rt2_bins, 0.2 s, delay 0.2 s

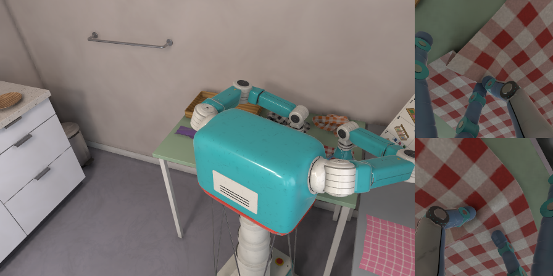R 444 -172 19, -1 -1 -100, -94 -35 1, 31, tips 0 -22 123, 91 0 113, 0 22 123, -91 0 113. L 397 35 50, 0 0 -100, 94 35 0, 0, tips 0 7 125, 76 0 121, 0 -4 127, -76 0 122. Base. Camera -696 -468 1095, 55 55 -62, 65 -75 -9

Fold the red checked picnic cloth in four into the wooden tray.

0 128 128 128 128 128 128 193 128 128 128 129 128 127 128 128 128 127 128 127 128 128 128 128 128 128 255 128 128 128 128 128 128 128 128 128 128 128 128 128 128 128
